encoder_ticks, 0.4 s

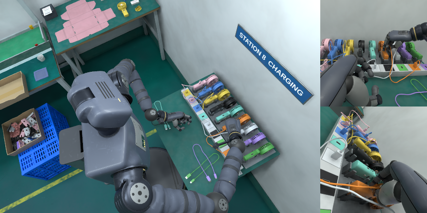R joints 54 19 -84 66 111 -23 -76, 583 54 79, 31 29 -91, 8 94 33, 0, tips 7 49 120, 17 59 127, 7 45 63, -10 43 56, -22 42 51. L joints 11 54 -80 128 -48 -60 142, 343 106 110, 39 -60 -70, -90 -39 -18, 11, tips 17 -28 107, 18 -66 108, 7 -44 74, -10 -40 66, -21 -39 60. Torso joints 815. Base. Camera 234 -307 1224, -1 47 -88, 96 -25 -14
2666,2266,1097,2798,3307,1790,1178,0,7,49,120,17,59,127,7,45,63,-10,43,56,-22,42,51,2168,2665,1132,3504,1501,1363,3668,11,17,-28,107,18,-66,108,7,-44,74,-10,-40,66,-21,-39,60,815,0,0,2048

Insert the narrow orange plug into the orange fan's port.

2676,2269,1078,2802,3290,1795,1207,0,17,58,117,20,32,116,7,45,63,-10,43,55,-22,42,51,2169,2664,1133,3504,1505,1362,3665,11,17,-28,107,18,-65,108,7,-44,74,-10,-40,65,-21,-39,60,814,0,0,2048
